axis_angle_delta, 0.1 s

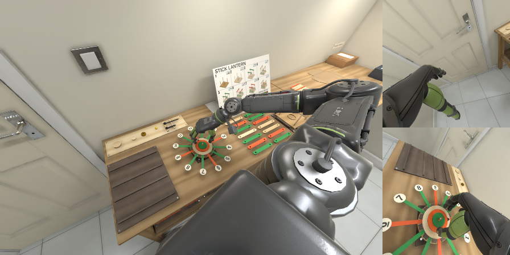R 346 -355 69, -1 4 -100, 68 74 2, 54, tips 15 12 125, 24 81 126, 6 81 125, -10 40 66, -22 40 59. L 324 493 344, 0 0 -100, -100 0 0, 96, tips 15 12 123, 21 -106 124, 4 -106 125, -13 -107 122, -28 -104 102. Base. Head -41 48. Camera 80 -52 604, 50 -44 -74, -66 -75 0

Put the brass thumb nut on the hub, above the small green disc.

right position: 0.0 0.0 1.7; rotation: 0.31 0.95 -0.09 0.1; gripper: 5.4; thumb: 0.0 0.0 0.0; index: 0.0 0.1 0.0; middle: 0.0 0.0 0.0; ring: 0.0 0.0 0.0; little: 0.0 0.0 0.0
left position: 0.0 0.0 0.0
base: 0.0 0.0 0.0
